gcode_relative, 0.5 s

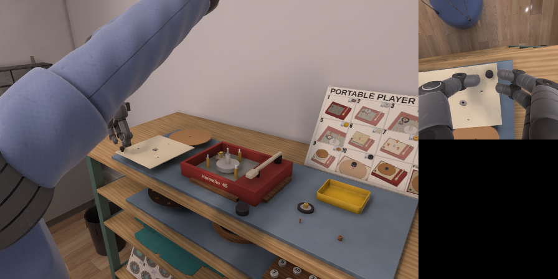R 569 255 80, 0 0 -100, 21 98 0, 30, tips 0 -27 158, 15 26 160, -15 25 160. Base. Camera 29 -657 506, 69 61 -39, 65 -76 -3

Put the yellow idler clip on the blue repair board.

G91 G1 X3.9 Y-6.6 Z18.7 A0.0 B0.1 C5.0 S21.5
M100 (thumb) 0.0 4.5 -0.8
M100 (index) 0.0 -5.1 0.8
M100 (middle) 0.0 -3.9 -0.1
